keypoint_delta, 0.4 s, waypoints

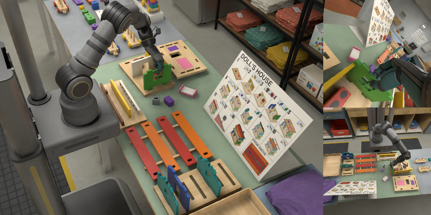R -16 986 1243, 0 100 0, 53 0 -85, 5, tips 13 30 105, 20 48 105, 5 48 105. Base. Camera 1103, 0 70 71, 100 0 0

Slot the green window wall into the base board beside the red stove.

R501505500502501495497501504t500507498i499497499m500497499 B500500500
